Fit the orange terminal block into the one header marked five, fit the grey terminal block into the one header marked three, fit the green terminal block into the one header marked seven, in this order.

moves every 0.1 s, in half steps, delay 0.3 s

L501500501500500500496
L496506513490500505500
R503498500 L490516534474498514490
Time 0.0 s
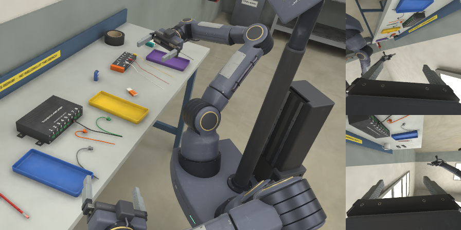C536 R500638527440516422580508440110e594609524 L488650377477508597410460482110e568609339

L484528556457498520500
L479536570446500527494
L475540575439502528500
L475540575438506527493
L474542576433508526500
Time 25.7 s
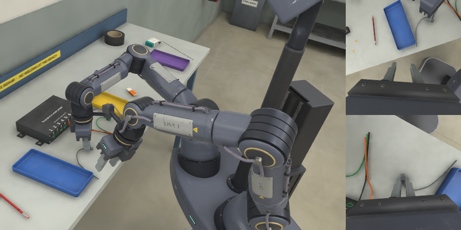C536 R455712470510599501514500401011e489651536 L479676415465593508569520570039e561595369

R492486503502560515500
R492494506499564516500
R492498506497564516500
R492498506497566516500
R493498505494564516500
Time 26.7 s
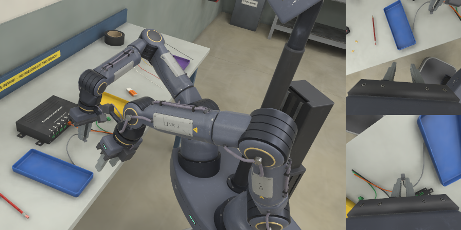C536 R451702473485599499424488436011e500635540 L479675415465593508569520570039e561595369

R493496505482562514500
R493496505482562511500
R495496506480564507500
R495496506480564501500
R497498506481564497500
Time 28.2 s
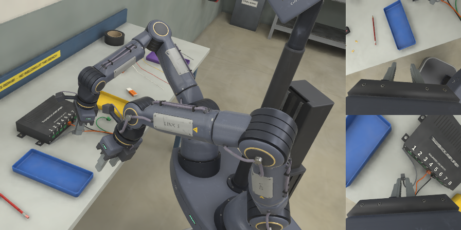C536 R445702478480598501464491593011e505625537 L479676415465593508569520570039e561595369

R497500506493558493500
R489510509496552496500
R481520512497540497500
R472524513499524499500e475538507
R468524514e472550513
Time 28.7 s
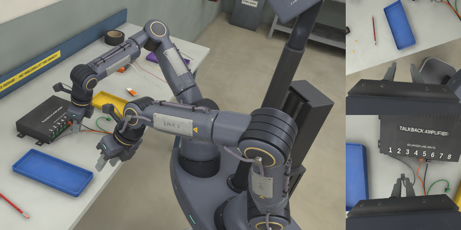C536 R443702480488599504523499597011e503624534 L479675415465593508569520570039e561595369

R471516514
R479506508
R490500502
hold
hold
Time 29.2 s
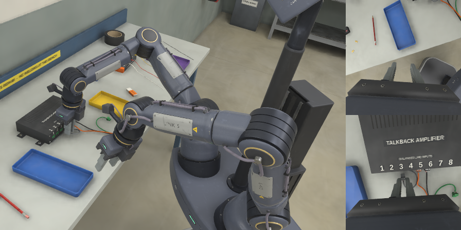C536 R435708484490599504537500593011e497632535 L479676415465593508569520570039e561595369

R503496500
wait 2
R500498500
R496498502499502501500
R496498502
R496498502
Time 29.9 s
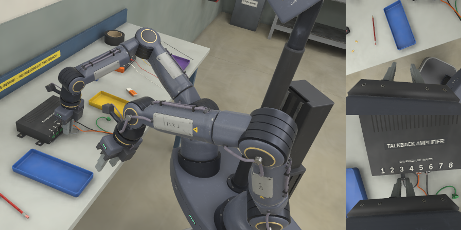C536 R434708484490599504537500593011e496633534 L479675415465593508569520570039e561595369

hold
R499498501
R497496500
R496496502500500500500
R496496502
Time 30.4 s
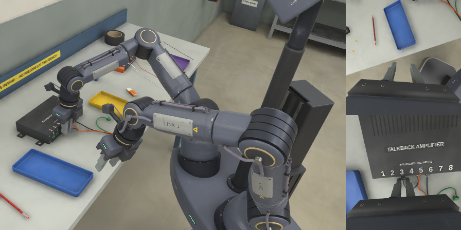C536 R433708485489599504538500593011e496633534 L479676415465593508569520570039e561595369

hold
hold
R494498503
R492498503502500504500
R489498503502500507500
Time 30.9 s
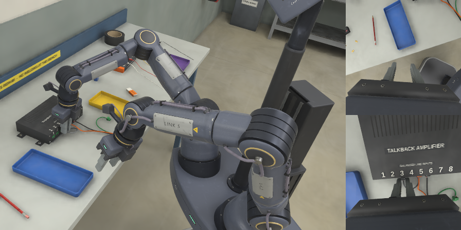C536 R432708485490599503538500593011e495634534 L479675415465593508569520570039e561595369

R487500505
R486500506
R486500506
R486500506
R486500506
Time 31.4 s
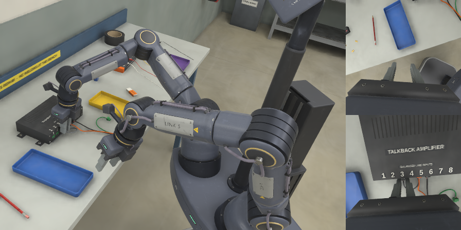C536 R432708485489599504537501593011e495634534 L479675415465593508569520570039e561595369

R486500506
hold
R494500503
R499498501500502503500
R504498498
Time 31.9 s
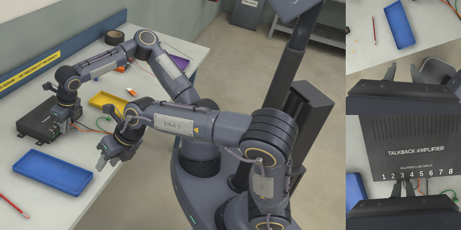C536 R431708486490599504537500593011e495635534 L479675415465593508569520570039e561595369

R508496497500500500500
hold
hold
R504496498500500500500
hold
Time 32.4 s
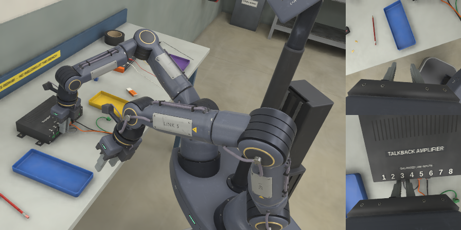C536 R431708486489599504538501593011e495634534 L478676415465593508569520570039e561595369

hold
hold
R503498500
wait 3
R503498500500500500510
R503498500500500500504
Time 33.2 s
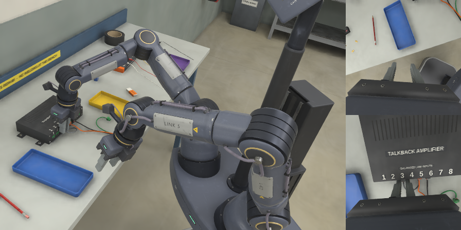C536 R431708486489599504538501593011e495634534 L479675415465593508569520570039e561595369

R504498498
R510496495
R514494494500500497500
R515494495
R511496497
R507496498
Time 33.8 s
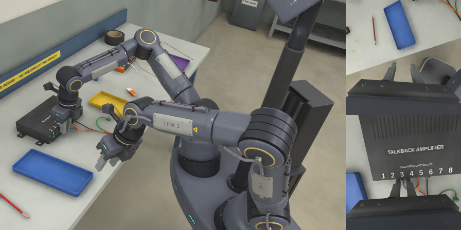C536 R432708485489599504538501593015e496634534 L479675415465593508569520570039e561595369

hold
hold
R503498500500500500493
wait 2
R501498499
hold
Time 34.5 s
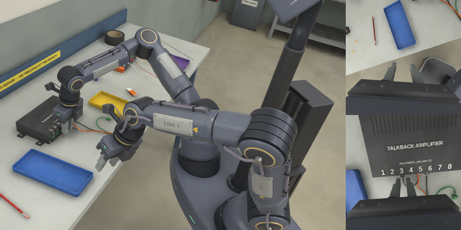C536 R434708485490599504538500593015e496633535 L479676415465593508569520570039e561595369

R499498501
R496498502
R493498502
R490498505
R486498506
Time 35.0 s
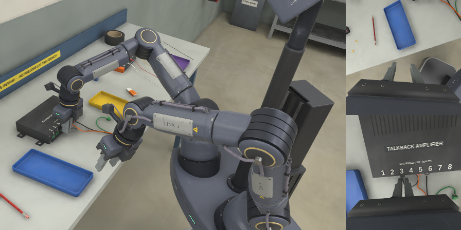C536 R433708485490599504538500593005e496633534 L479676415465593508569520570039e561595369

R483498506
R483498506
R483498509
R483498509
R486498509
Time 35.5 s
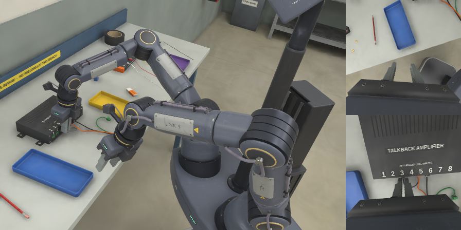C536 R432708485492600503537500593005e495634534 L479675415465593508569520570039e561595369

R490498508
R496498504
R503498503
R506498500
hold
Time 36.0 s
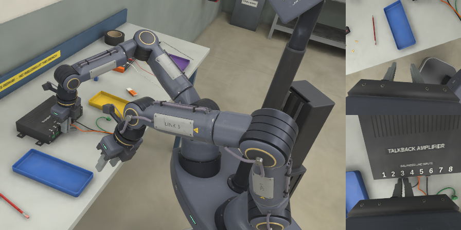C536 R432708485492600503537500593006e495635534 L479675415465593508569520570039e561595369

R504496498500500503500
hold
L503498500
R503492500500500500515
R504464498
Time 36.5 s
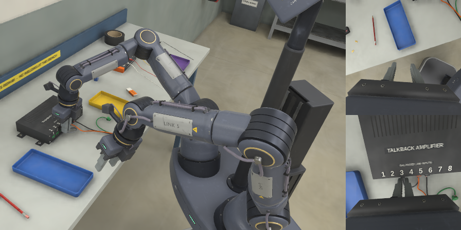C536 R433708485490599503538501593005e496633535 L479676415465593508569520570039e561595369

R507440501501492501519
R516446509504466504500
R522466520507444507500
R524482524512432508500
R524492524513428509500
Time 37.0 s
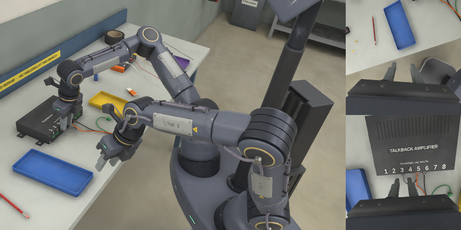C536 R433701485489599504535500594025e498630534 L479675415465593508569520570039e561595369

R524496524515428508500
R524496524516430506503
R522496526517430508500
R522496526519430509504
R524496524519430506500
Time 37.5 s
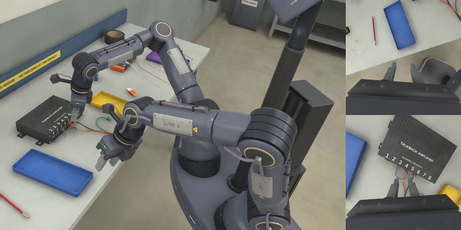C536 R439696492480598504475491596025e508627541 L479675415465593508569520570039e561595369

R525498526521430503500
R525500526521430500500
R527500524520432493500e525516523
R529500524518430489500e520524523
R529502524516428485500e515526522
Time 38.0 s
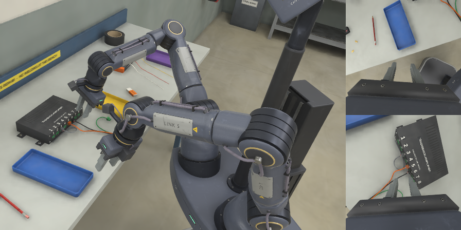C536 R445696499471595505422473557029e520626548 L479675415465593508569520570039e561595369

R529502524513430482500e508526518
R531502523510430480500e504528517
R531504523508430480500e502528515
R529504524505432480500e501528514
R531502523502430480500e499528513
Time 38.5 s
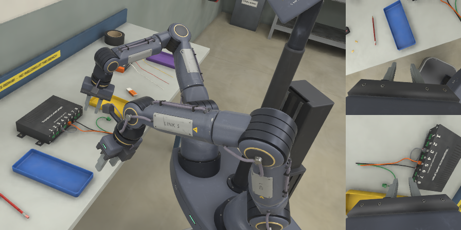C536 R452696506479598502403479492029e525632554 L479675415465593508569520570039e561595369

R531502523501430482500e501526511
R529504521499436483500e499526510
R526506519496442486500e499526510
R523512516495448487500e499528510
R518520513495460490500
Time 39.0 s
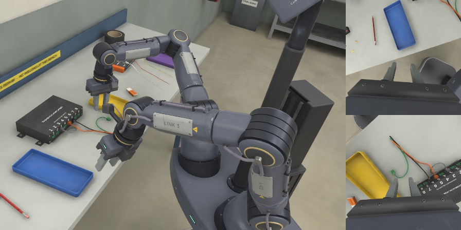C536 R460698512498600498427497432029e526640558 L479676415465593508569520570039e561595369

R510530507497478494500
R504534501
R503520500
R504506498501500501500
hold
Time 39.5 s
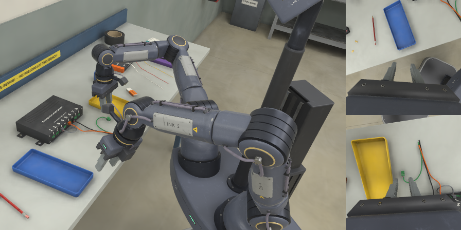C536 R465703517510599495460500408029e526647560 L479675415465593508569520570039e561595369

R501498499500500500500
hold
hold
R503506500500500500488
R501514501
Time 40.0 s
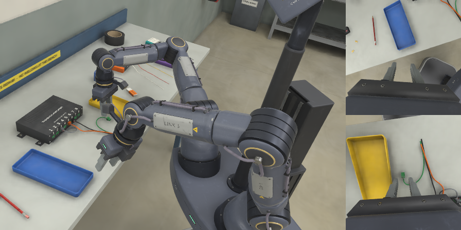C536 R465706516510599496461500408029e526648561 L479675415465593508569520570039e561595369

R500518500501500501500
R500516500
R503514500
R503512500
R501510499
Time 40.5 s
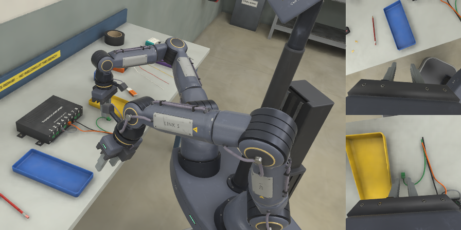C536 R465709517510599496461500408016e525650561 L479675415465593508569520570039e561595369

R501506499
hold
hold
R503498500500500500483
hold
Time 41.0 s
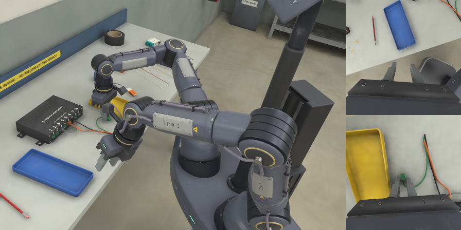C536 R465712517510599496461500408017e525651561 L479675415465593508569520570039e561595369

hold
hold
hold
hold
R503470497500502500500
R500444497500508503500
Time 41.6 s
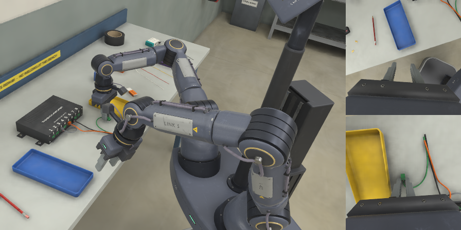C536 R465712517510599496461500408011e525651561 L479675415465593508569520570039e561595369

R497452494505528507500e510470495
R494470492508550512500e510474495
R491486489508560515500
R489494488505564515500
R489496488501562517500
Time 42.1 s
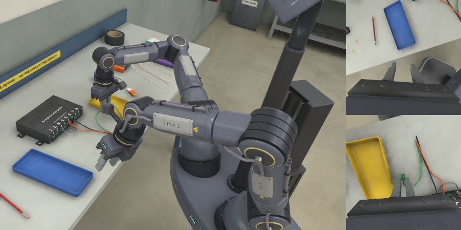C536 R464704516506600497447500415011e526646560 L479675415465593508569520570039e561595369

R491496489499564518500
R490496491499564518500e510478492
R490496491498562517500e507480493
R489496488495562520500e507480493
R491496489492564520500
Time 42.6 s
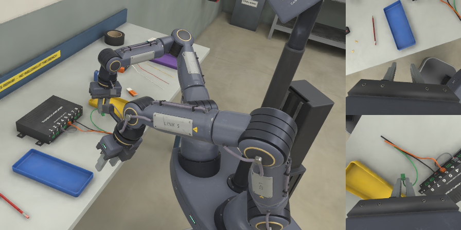C536 R461702513489599502409491460011e530638559 L479676415465593508569520570039e561595369

R491496489490562520500
R491496489488562519500
R492496488485562513500e495484490
R492496488483564509500e488488489
R494498486482564502500e482488487
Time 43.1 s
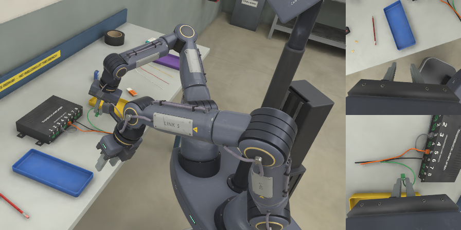C536 R457702510474596507406473519011e532632556 L479675415465593508569520570039e561595369

R496498486480564498500e480490487
R496496486481564497500e480490487
R496498486483562498500e480490487
R495498487484564497500e478490485
R497496489484564497500e481490485
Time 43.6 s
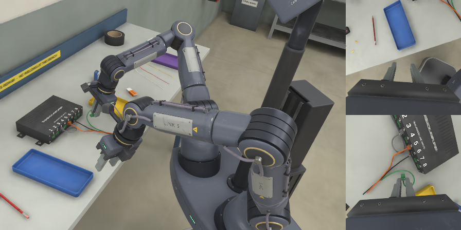C536 R455702507475597507440479577011e527628552 L479675415465593508569520570039e561595369

R496496486484564497500e481492485
R496498486486564495500e479492484
R495498487488562495500e479492484
R494500489490558496500e481496488
R488510495491550498500
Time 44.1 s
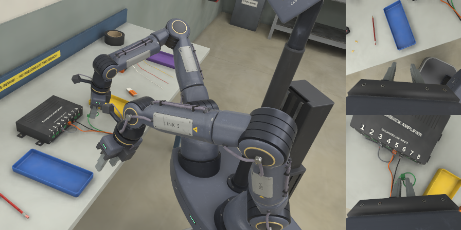C536 R453702504482598506490492599011e523625549 L479676415465593508569520570039e561595369

R479520500493540499500
R471524506496522499500
R469524510
R474516511
R479504508
